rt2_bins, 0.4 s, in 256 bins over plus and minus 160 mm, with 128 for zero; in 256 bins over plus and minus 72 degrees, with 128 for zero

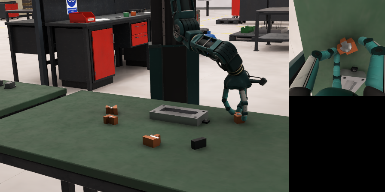R 337 204 30, 0 0 -100, 63 -78 0, 45, tips 0 -8 152, 60 35 153, -13 7 153. Base. Camera 1777 -117 497, -96 -1 -26, 0 100 -4

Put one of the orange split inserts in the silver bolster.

0 128 128 128 128 128 128 206 128 128 128 111 118 129 132 126 128 128 128 128
